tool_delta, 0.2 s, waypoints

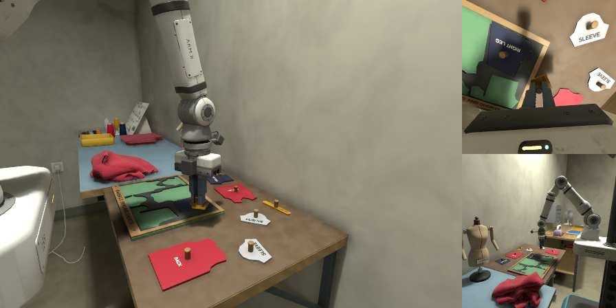R -80 260 561, 0 100 0, 88 0 -47, 12. Base. Camera 336, 1 24 97, 100 -2 0

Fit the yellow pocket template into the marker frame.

R494464500500501554488 B500500500
